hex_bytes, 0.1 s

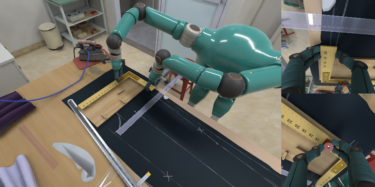R -133 629 679, -1 100 -1, 5 1 100, 17, tips 0 -18 146, 12 16 146, -12 16 147. L 58 646 624, -18 97 14, -65 -1 -76, 35, tips 0 26 145, 12 -25 146, -12 -26 146. Base. Camera 672, 0 75 66, 100 0 0

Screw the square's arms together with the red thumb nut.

800800800800800800D708007EF80380080D80180080E801800800800800800800D75800800800800800800800800800800800800
